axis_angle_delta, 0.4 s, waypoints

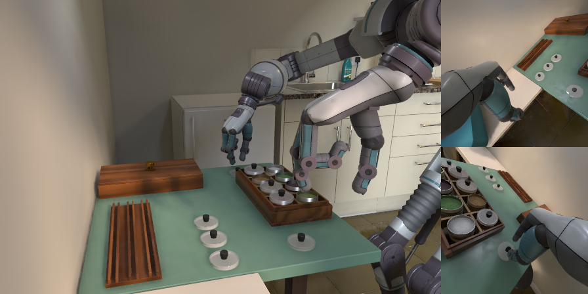R 614 -216 839, 0 1 -100, 87 50 1, 13, tips 21 34 153, 23 82 155, 8 54 92. L 662 420 1003, 0 0 -100, -94 34 0, 36, tips 21 -19 153, 21 -97 155, 9 -55 92. Base. Camera 940 856 1196, -23 -93 -28, -97 25 -1

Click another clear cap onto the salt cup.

right position: 0.0 0.0 -1.4; rotation: -0.66 -0.66 -0.35 0.1; gripper: 1.4; thumb: 0.0 0.0 0.0; index: 0.0 -0.1 0.0; middle: 0.0 0.0 0.0
left position: 0.0 0.0 0.0; gripper: 3.6; thumb: 0.0 0.0 0.0; index: 0.0 0.0 0.0; middle: 0.0 0.0 0.0
base: 0.0 0.0 0.0
